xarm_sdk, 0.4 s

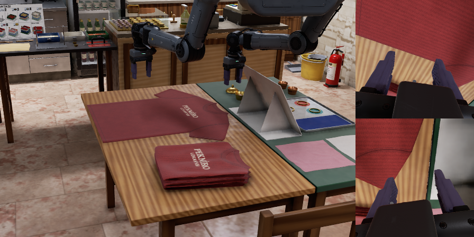R 476 8 221, 0 0 -100, 33 -94 0, 62. L 477 452 269, 0 0 -100, 33 -94 0, 62. Base. Camera -1500 666 887, 90 -18 -39, -18 -98 2
right.set_servo_cartesian([475.9, 7.6, 221.5, 179.8, 0.0, 19.5])
right.set_gripper_position(561)
left.set_servo_cartesian([477.4, 452.1, 269.0, 179.8, 0.1, 19.1])
left.set_gripper_position(561)
base.move(0.0, 0.0, 0.0)

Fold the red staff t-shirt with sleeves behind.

right.set_servo_cartesian([487.1, 14.0, 217.4, 179.8, 0.0, 36.6])
left.set_servo_cartesian([469.0, 491.6, 254.8, 180.2, -0.1, 36.3])
